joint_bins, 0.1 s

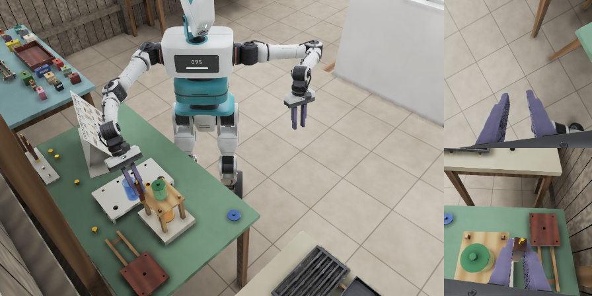R joints 85 22 -67 42 84 -70 -22, 740 -179 1026, 42 36 -84, 62 -78 -2, 17. L joints 101 100 -89 123 87 -94 47, 333 471 1008, 16 8 -98, 42 -91 0, 32. Torso joints 386. Base. Camera 1562 205 2112, -70 -5 -72, -4 100 -3

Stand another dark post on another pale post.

128 116 130 115 128 132 118 0 128 128 128 128 128 128 128 64 128 128 128 128
